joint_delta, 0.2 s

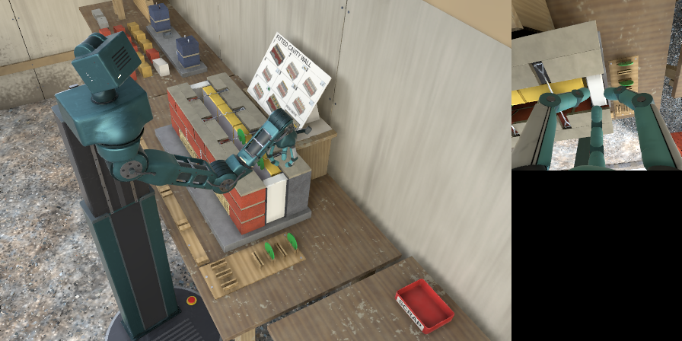R joints -81 49 84 29 -102 145, 115 547 1098, 2 1 -100, 64 -77 1, 27, tips 0 -21 153, 19 11 152, -19 11 152. Torso joints 741. Base. Camera 1075 -298 2245, -58 44 -68, 60 80 0

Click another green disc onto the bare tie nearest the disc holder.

R556509439511511452499t500500500i500500500m500500500 B500500500
